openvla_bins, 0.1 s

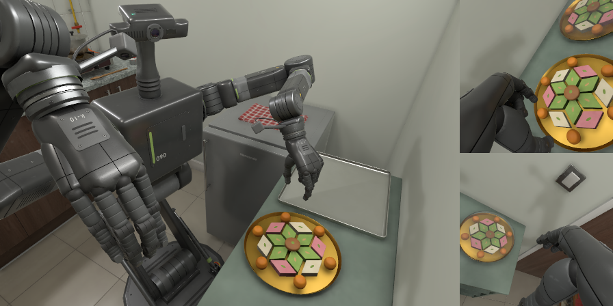R -126 75 339, -2 82 57, 75 39 -53, 96, tips 15 -12 123, 21 106 124, 4 106 125, -13 107 122, -28 104 102. L 182 95 749, -2 82 57, -50 -50 71, 38, tips 15 -10 124, 15 -83 125, 6 -43 74, -10 -40 66, -21 -39 60. Base. Camera 655, 2 -82 -57

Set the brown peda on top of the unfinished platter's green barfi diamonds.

128 128 128 128 128 128 255 128 128 128 128 128 128 128 128 128 128 128 128 128 128 128 129 124 134 129 125 127 101 128 128 128 128 128 128 128 128 128 128 128 128 128 128 128 128 128 128
